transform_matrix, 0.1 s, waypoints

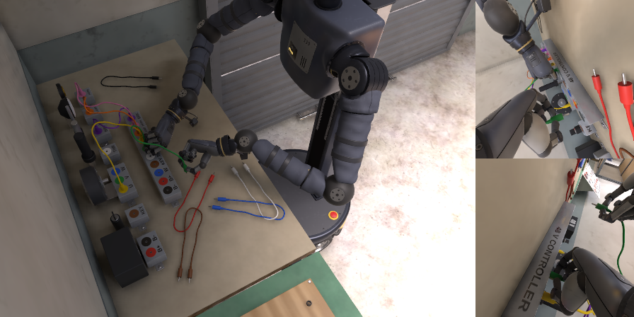R 645 -103 53, 91 -24 -35, 26 97 1, 0, tips 13 39 104, 18 59 108, 6 45 63, -10 43 56, -22 42 51. L 571 82 106, 89 27 -36, -29 96 0, 1, tips 18 -34 106, 19 -56 108, 7 -45 62, -10 -43 56, -22 -42 51. Base. Camera 751 811 1214, -26 -51 -82, -89 46 0
right matrix: -0.334 0.261 0.906 0.645 0.101 0.965 -0.240 -0.103 -0.937 0.012 -0.349 0.053; gripper: 0.000; thumb: 0.013 0.039 0.104; index: 0.018 0.059 0.108; middle: 0.006 0.045 0.063; ring: -0.010 0.043 0.056; little: -0.022 0.042 0.051
left matrix: -0.340 -0.290 0.894 0.571 -0.103 0.957 0.272 0.082 -0.935 0.001 -0.355 0.106; gripper: 0.001; thumb: 0.018 -0.034 0.106; index: 0.019 -0.056 0.108; middle: 0.007 -0.045 0.062; ring: -0.010 -0.043 0.056; little: -0.022 -0.042 0.051
base: 0.000 0.000 0.000

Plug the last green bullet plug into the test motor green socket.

right matrix: -0.348 0.264 0.900 0.646 0.091 0.965 -0.248 -0.100 -0.933 -0.005 -0.360 0.055; gripper: 0.001; thumb: 0.014 0.038 0.104; ring: -0.010 0.043 0.055
left matrix: -0.352 -0.295 0.888 0.574 -0.114 0.955 0.273 0.081 -0.929 -0.005 -0.370 0.105; gripper: 0.000; thumb: 0.018 -0.041 0.103; index: 0.020 -0.048 0.103; little: -0.021 -0.042 0.051
